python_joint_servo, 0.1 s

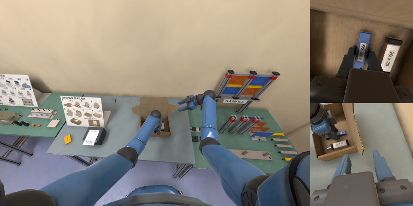R joints 16 30 74 45 -98 -91, 643 -220 196, 24 66 -72, 97 -18 15, 50. L joints -28 29 54 -5 -75 28, 579 -34 22, 17 -1 -98, -1 -100 0, 32. Torso joints 797. Base. Camera 108 -4 869, 65 -3 -76, -5 -100 0
right.servo_j([0.288, 0.529, 1.283, 0.780, -1.704, -1.581])
right.gripper.move(0.050)
left.servo_j([-0.494, 0.515, 0.948, -0.080, -1.306, 0.497])
left.gripper.move(0.032)
torso.move(0.797)
base.move(0.000, 0.000, 0.000)

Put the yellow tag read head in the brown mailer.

right.servo_j([0.288, 0.528, 1.286, 0.780, -1.705, -1.580])
left.servo_j([-0.498, 0.499, 1.005, -0.088, -1.341, 0.499])
